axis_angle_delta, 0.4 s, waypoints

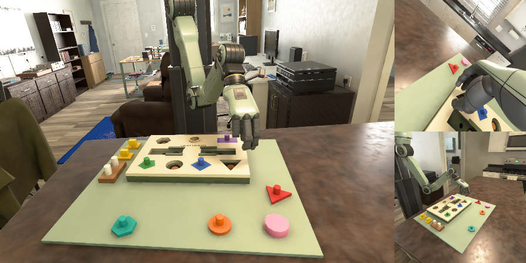R 578 257 101, -1 0 -100, 98 21 -1, 35, tips 20 29 149, 31 83 150, 8 84 150, -13 48 79. Base. Camera 1224 211 426, -90 -14 -41, -12 99 -7

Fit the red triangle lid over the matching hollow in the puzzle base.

position: 12.9 6.4 -1.4; rotation: 0.31 -0.71 0.64 0.7; gripper: 3.6; thumb: 0.0 0.0 0.0; index: 0.0 0.0 0.0; middle: 0.0 -0.1 0.0; ring: 0.0 0.0 0.1
base: 0.0 0.0 0.0
